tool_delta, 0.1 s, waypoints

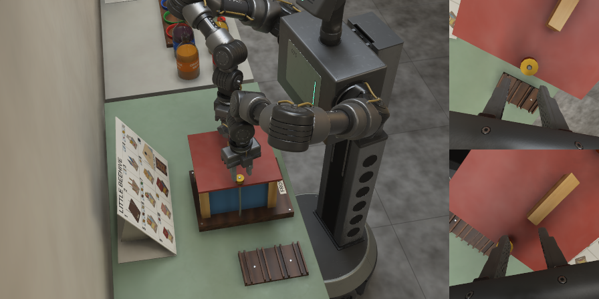R -26 1346 1342, -1 100 -7, -40 -7 -92, 42. L 11 1343 1146, 1 100 0, 90 0 43, 41. Base. Camera 2382, -2 73 68, 100 3 0

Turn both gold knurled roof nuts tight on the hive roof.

R487478498504499482500 L522505504501501501500 B501500499
